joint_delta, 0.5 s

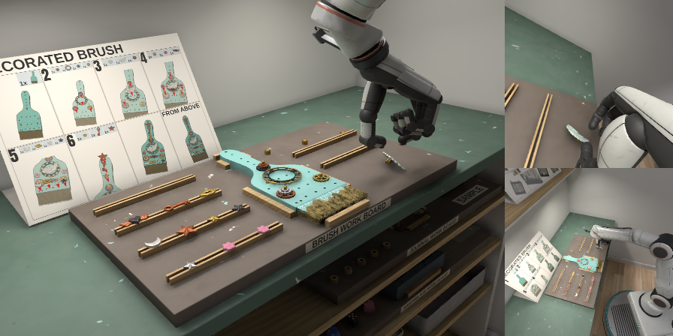R joints 50 21 96 -61 78 81, 339 -526 867, 3 1 -100, -71 -70 -3, 14, tips 24 42 155, 24 92 156, 9 62 105, -14 57 94, -30 56 84. Torso joints 369. Base. Camera 183 320 1205, 44 -80 -41, -89 -46 -4

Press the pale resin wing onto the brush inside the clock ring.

R520552433485614544499t500500500i500500500m500500500r500500500l500500499 B500500500
